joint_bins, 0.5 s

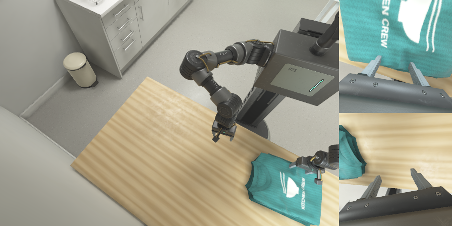R joints 110 43 -110 116 -68 13 -17, 477 -249 972, 0 17 -98, 1 -98 -17, 80. L joints 100 28 -119 117 -64 -4 -3, 449 205 858, 0 0 -100, 0 -100 0, 75. Torso joints 719. Base. Camera 911 -365 1937, -42 -19 -89, -39 92 -1

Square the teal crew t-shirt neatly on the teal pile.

128 128 128 128 128 128 128 185 120 124 127 121 130 124 126 145 128 128 128 128
